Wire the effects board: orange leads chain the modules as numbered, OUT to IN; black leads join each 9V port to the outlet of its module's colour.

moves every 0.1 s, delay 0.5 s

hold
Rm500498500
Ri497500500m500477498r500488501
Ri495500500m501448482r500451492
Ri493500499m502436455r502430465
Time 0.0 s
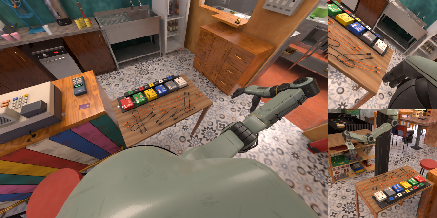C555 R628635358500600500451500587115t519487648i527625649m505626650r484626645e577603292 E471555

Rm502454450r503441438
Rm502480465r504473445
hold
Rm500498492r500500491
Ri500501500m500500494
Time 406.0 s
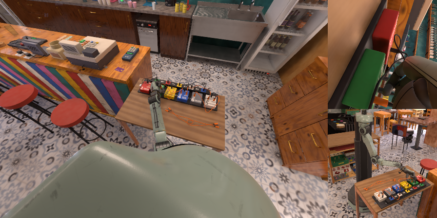C557 R497674427561542567428494569014t522533628i523580631m508552588r487548578e503653285 E538557

R491476493494503506500t500498501i500502501m500500502r500500501
R492467494489505510500
R496466491485507514500
R503474484482509518500
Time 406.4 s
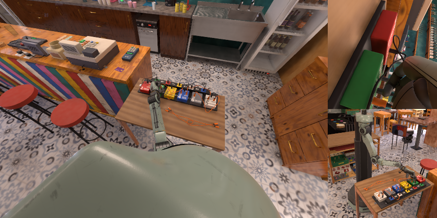C557 R496673426561542567428494569009t522536628i524576630m508553588r487549579e503653284 E538557

R512487477481510521500
R521500470482512522500
R527509465484513524500
R530513463485514525500
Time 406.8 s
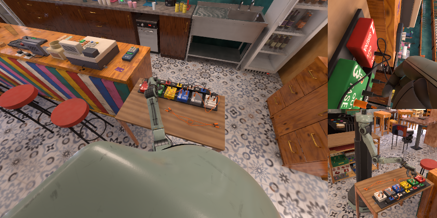C557 R493662422559557558433495574010t522536628i524577630m508553590r487548579e501652287 E538557

R531514462486514525500
R531515461487514526500
R531516461488513527500
R531517461489513527500
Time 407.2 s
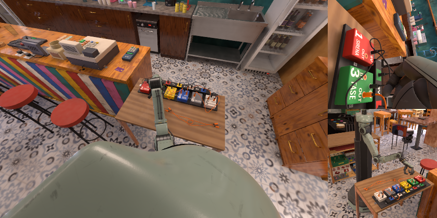C557 R498660410543585531446497584011t522535628i524578631m508553590r487549580e503649294 E538557

R531517461490513527500
R530516462492512526500
R526514467495511522500
R518511476497508516500
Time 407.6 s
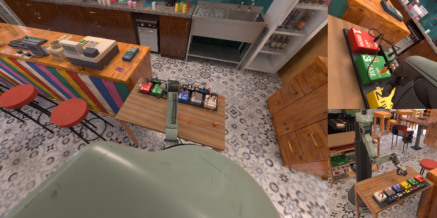C557 R510666392510599507466497594011t522535628i524578631m508553590r487549580e513652288 E538557

R510507487498504510500
R504503495
hold
hold
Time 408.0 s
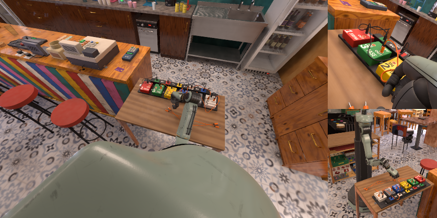C557 R521673375471596496484499599011t522535628i524578631m508553590r487549580e521656276 E538557

hold
R497503500
R492507501499501498500
R485512502500501497500
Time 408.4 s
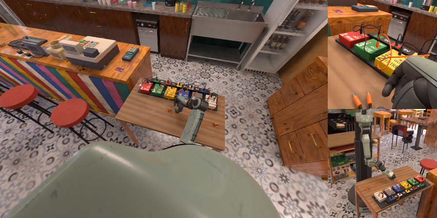C557 R524675370459591496490499599011t522535628i524578631m508553590r487549580e523658270 E538557

R479515503500501496500
R477517503500501496500
R477517502501501496500
R483517501500501497500
